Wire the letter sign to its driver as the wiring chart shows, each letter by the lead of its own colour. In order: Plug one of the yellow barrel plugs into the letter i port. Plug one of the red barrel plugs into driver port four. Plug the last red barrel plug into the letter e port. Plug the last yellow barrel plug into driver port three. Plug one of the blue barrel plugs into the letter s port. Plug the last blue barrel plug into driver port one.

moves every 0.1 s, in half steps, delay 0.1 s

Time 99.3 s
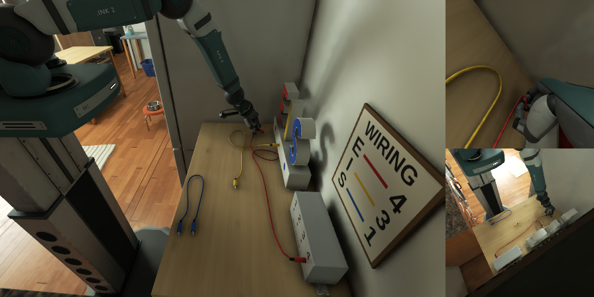C538 R533633443534589470544513589000t516543607i519551608m507545563e467504409

R478512499518514496500
R486508498510508499500
hold
hold
hold
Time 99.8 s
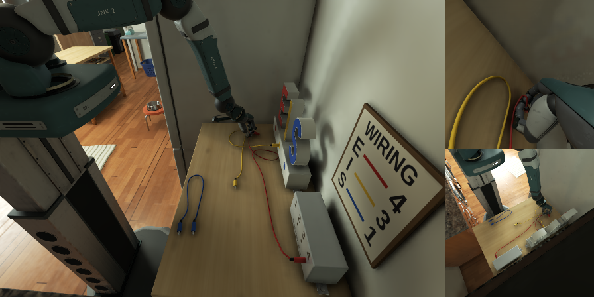C538 R528635442534591478553500585000t516543607i519551608m507545563e467505410

hold
Rt505516488i504484487m500500501
Rt502500496i500501495m500499506
Rt501483499i498518499m500499509
Rt500480501i497522500m500499509
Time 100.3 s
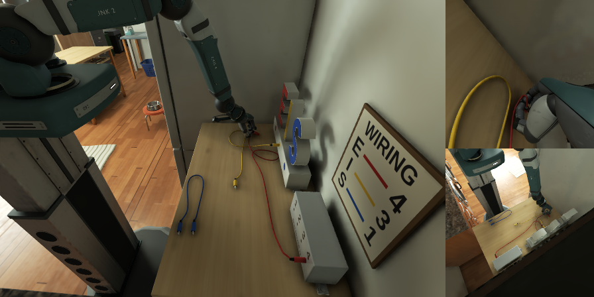C538 R528635442534591478553500585000t516542606i519551607m507544565e467505410

Rt500484501
Rt500491501i498510501
Ri499506500m499500502
hold
R500492500t500499500i500502500
